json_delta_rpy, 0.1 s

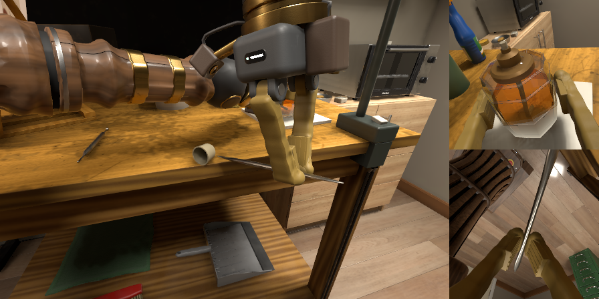R 330 -143 43, -19 -11 -98, 50 -86 0, 4. L 592 -289 56, 50 -84 -22, -86 -51 -1, 69. Camera 176 -26 152, 86 -25 -45, -28 -96 0

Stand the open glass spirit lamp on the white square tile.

{"right": {"grip": 0.00}, "left": {"position": {"x": 0.1, "y": -0.3, "z": -0.1}, "rotation": {"roll": 0.0, "pitch": 0.2, "yaw": 0.0}, "grip": 1.00}}
